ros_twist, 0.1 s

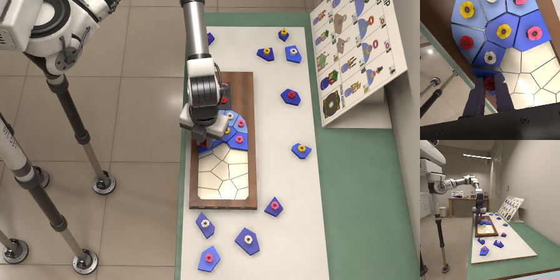R 585 -52 69, 0 1 -100, 96 -27 0, 16. Base. Camera 680 -727 1246, -6 50 -86, 99 11 0

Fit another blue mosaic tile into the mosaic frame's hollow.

twist: {linear: {x: -0.004, y: -0.001, z: -0.010}, angular: {x: 0.00, y: 0.00, z: 0.00}}
gripper: {position: 0.000}
cmd_vel: {linear: {x: 0.000, y: 0.000}, angular: {z: 0.00}}
